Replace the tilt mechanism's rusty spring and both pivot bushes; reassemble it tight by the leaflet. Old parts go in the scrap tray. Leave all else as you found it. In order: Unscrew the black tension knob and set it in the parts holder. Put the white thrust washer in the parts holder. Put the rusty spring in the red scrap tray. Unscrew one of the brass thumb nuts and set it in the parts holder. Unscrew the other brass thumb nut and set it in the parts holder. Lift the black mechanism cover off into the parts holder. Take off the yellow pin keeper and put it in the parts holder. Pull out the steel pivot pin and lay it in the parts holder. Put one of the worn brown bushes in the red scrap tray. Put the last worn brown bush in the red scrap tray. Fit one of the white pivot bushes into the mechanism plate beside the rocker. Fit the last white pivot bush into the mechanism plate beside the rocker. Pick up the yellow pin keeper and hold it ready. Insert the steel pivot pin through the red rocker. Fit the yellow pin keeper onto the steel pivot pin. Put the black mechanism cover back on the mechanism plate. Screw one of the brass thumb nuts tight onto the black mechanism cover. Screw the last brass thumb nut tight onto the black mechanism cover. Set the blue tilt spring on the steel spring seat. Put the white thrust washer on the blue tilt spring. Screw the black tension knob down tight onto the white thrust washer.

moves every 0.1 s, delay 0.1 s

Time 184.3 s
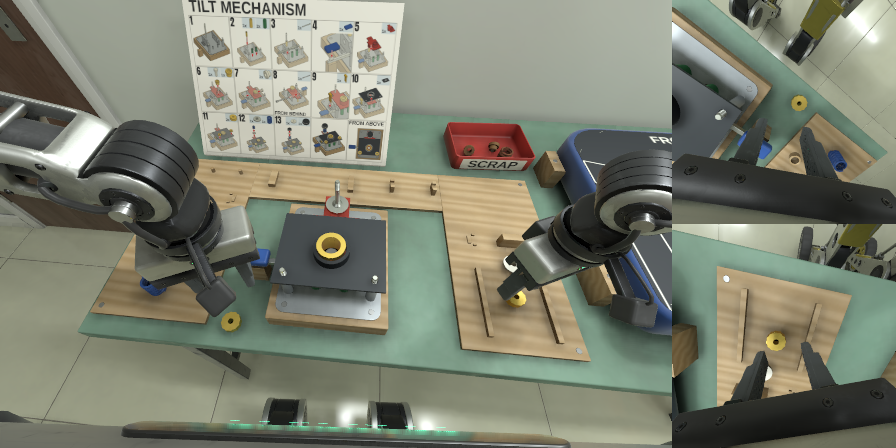C555 R572609294499600500408499461044e628531254 L463601289500600500401500484043e393526289 E502555

L492525489500536500500
L495519493500524500500
R500499501500500500500 L497513495500513500500
L498507498500505500500
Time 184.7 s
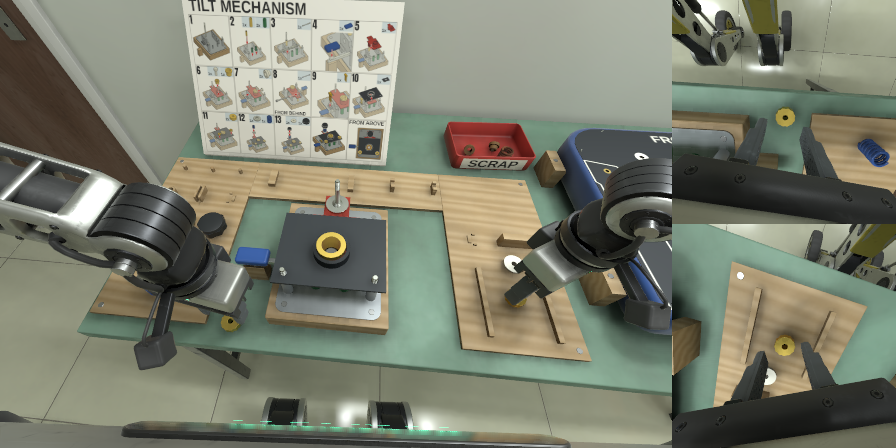C555 R573610294500600500409500458044e628531254 L460610285500600500404500530043e393529289 E502555

L500502500
L500500501500500500500
hold
hold
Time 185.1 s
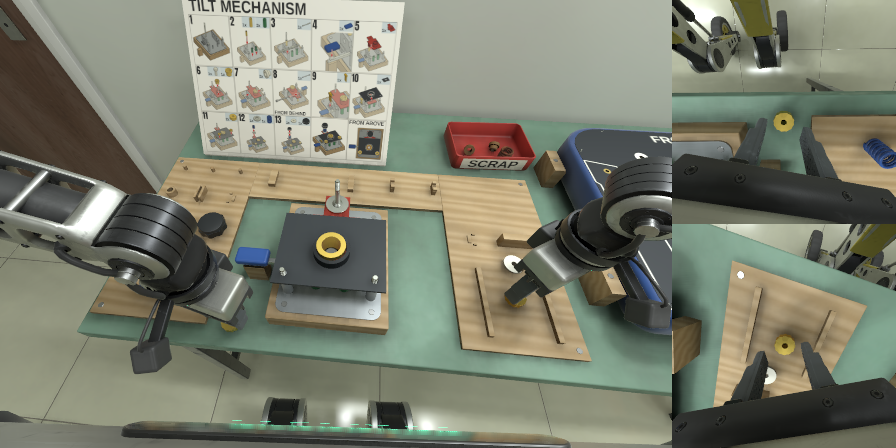C555 R573610294500600500409500458044e628531254 L460611285500600500405500532043e393529289 E502555

R499502500 L501501500
R499504499 L501504500
R499510499 L500510500
R499515500 L500515500
R499516500 L500516500501500500500
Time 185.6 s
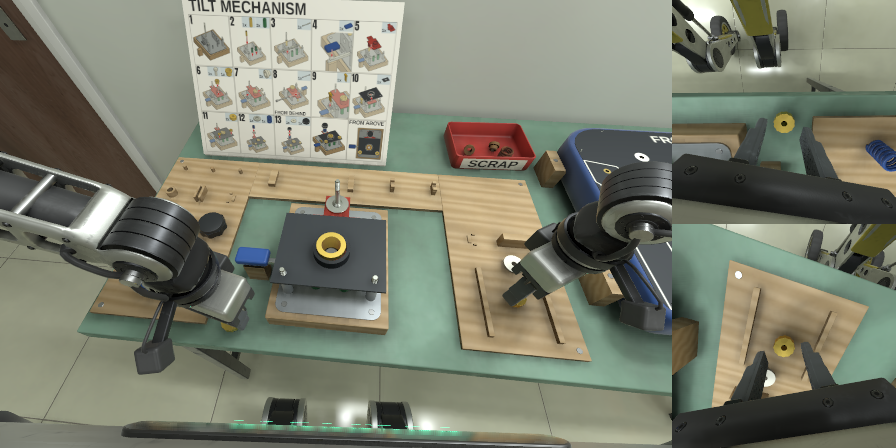C555 R573613294500600500409500458044e628532255 L460614285500600500405500532043e394532290 E502555

R500514499 L500513500
R500508499 L500507499
L500502500
hold
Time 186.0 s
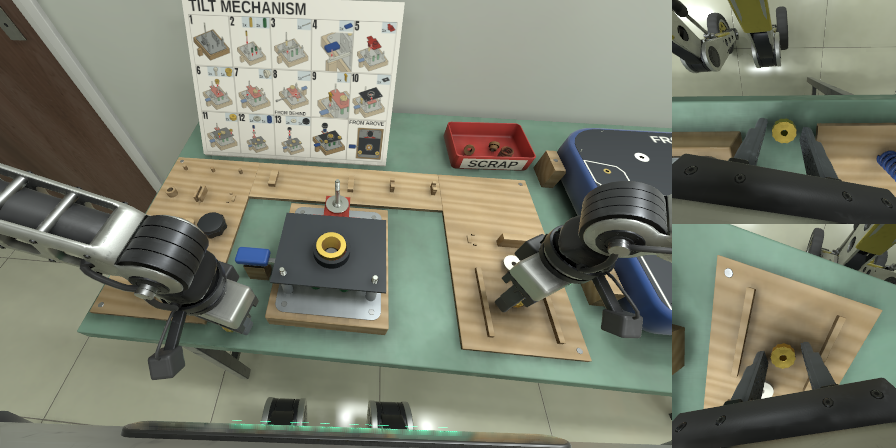C555 R573617294500600500409500458044e627533257 L460619285500600500405500532043e395534290 E502555

R500500500500500500460 L500500500500500500460
R500500500500500500460 L500500500500500500460
R500500500500500500471 L500500500500500500462
hold
